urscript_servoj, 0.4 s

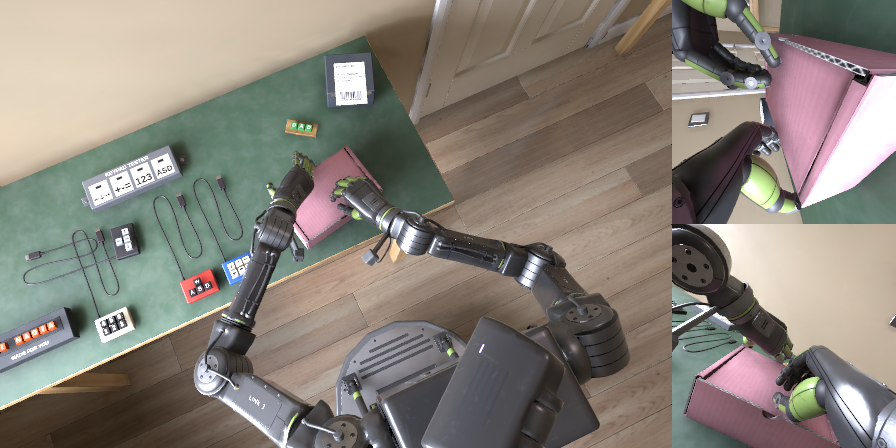R joints 27 18 -50 109 -5 -53 54, 514 29 88, 40 35 -85, 86 17 48, 9, tips 16 36 124, 21 61 125, 4 61 126, -13 61 122, -27 63 109. L joints 50 35 -62 88 39 -34 -41, 630 116 71, 75 15 -64, -20 98 0, 72, tips 15 -3 124, 21 -91 125, 4 -90 125, -13 -91 121, -27 -92 108. Torso joints 446. Base. Camera 146 178 1349, 25 -9 -96, -40 -91 -2
servoj([0.4640, 0.3120, -0.8762, 1.8951, -0.0850, -0.9320, 0.9429]) # right
rq_move(230) # right
set_thumb([0.016, 0.036, 0.124]) # right
set_index([0.021, 0.061, 0.125]) # right
set_middle([0.004, 0.061, 0.126]) # right
set_ring([-0.013, 0.061, 0.122]) # right
set_little([-0.027, 0.063, 0.109]) # right
servoj([0.8654, 0.6070, -1.0833, 1.5405, 0.6783, -0.5860, -0.7139]) # left
rq_move(64) # left
set_thumb([0.015, -0.003, 0.124]) # left
set_index([0.021, -0.091, 0.125]) # left
set_middle([0.004, -0.090, 0.125]) # left
set_ring([-0.013, -0.091, 0.121]) # left
set_little([-0.027, -0.092, 0.108]) # left
set_torso([0.446])
set_base([0.000, 0.000, 0.0000])

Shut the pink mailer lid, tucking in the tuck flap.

servoj([0.4597, 0.3108, -0.8768, 1.8787, -0.0893, -0.9171, 0.9444]) # right
rq_move(209) # right
set_thumb([0.013, 0.028, 0.125]) # right
set_index([0.021, 0.060, 0.126]) # right
set_ring([-0.013, 0.062, 0.121]) # right
set_little([-0.028, 0.063, 0.109]) # right
servoj([0.8671, 0.6043, -1.0873, 1.5362, 0.6777, -0.5863, -0.7184]) # left
rq_move(61) # left
set_thumb([0.015, -0.004, 0.124]) # left
set_index([0.022, -0.092, 0.125]) # left
set_ring([-0.013, -0.090, 0.121]) # left
set_little([-0.028, -0.092, 0.108]) # left
set_base([0.000, 0.000, -0.0001])
